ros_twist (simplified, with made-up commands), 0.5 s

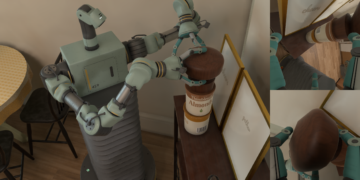R 447 302 1346, 13 97 -22, -3 -22 -98, 118, tips 0 -72 147, 54 33 147, -56 34 147. L 273 400 1257, 68 -20 -70, 67 -21 71, 142, tips 0 95 138, 82 -48 138, -82 -47 139. Camera 1167 -249 2049, -69 27 -67, 43 90 -8

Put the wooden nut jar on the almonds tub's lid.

right_twist: {linear: {x: -0.001, y: -0.003, z: 0.001}, angular: {x: 0.00, y: 0.00, z: 0.00}}
right_gripper: {position: 0.132}
right_thumb: {thumb_x: 0.000, thumb_y: -0.006, thumb_z: 0.001}
right_index: {index_x: 0.022, index_y: 0.010, index_z: 0.000}
right_middle: {middle_x: -0.018, middle_y: 0.007, middle_z: 0.000}
left_twist: {linear: {x: 0.000, y: 0.000, z: 0.000}, angular: {x: 0.00, y: 0.00, z: 0.00}}
left_gripper: {position: 0.142}
left_thumb: {thumb_x: 0.000, thumb_y: 0.000, thumb_z: 0.000}
left_index: {index_x: 0.000, index_y: 0.000, index_z: 0.000}
left_middle: {middle_x: 0.000, middle_y: 0.000, middle_z: 0.000}
